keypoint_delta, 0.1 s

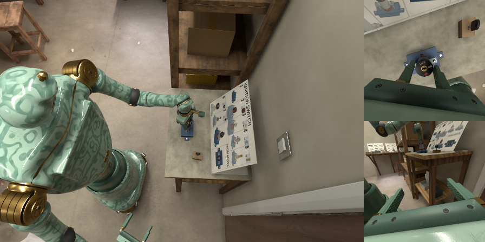R -190 1192 -24, 47 7 88, 87 -18 -46, 110. L 49 1056 461, 14 99 -9, -53 0 -85, 47. Base. Camera 1939, 1 91 41, 100 -2 0

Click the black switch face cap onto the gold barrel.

R500500500 L499500500496499492506499509 B500500500
